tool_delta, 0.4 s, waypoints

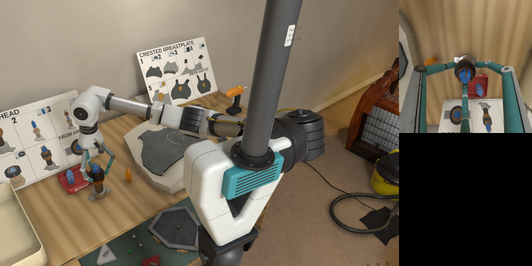R -328 882 893, 0 100 0, -98 0 -18, 54, tips 0 -33 200, 28 16 200, -30 16 200. Camera 1800, 4 60 80, 100 -7 0

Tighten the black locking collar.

R500499501500501399507t500496500i503502500m497502500
